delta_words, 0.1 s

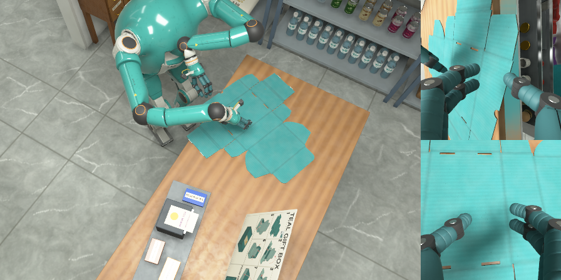R 200 1510 861, 54 78 33, 63 -11 -77, 49, tips 0 -34 145, 12 32 146, -12 32 146. L 33 1511 988, 38 68 -63, -56 71 43, 30, tips 0 25 146, 12 -22 147, -12 -23 147. Base. Camera 1572, 4 89 45, 100 -4 0

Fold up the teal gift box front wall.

R down 31 near 5 tipaway 0 open 1t500499500i500501500m500501500 L down 35 near 4 tipnear 3 tipright 4 close 1t500499500i500500500m500499500 B500500500
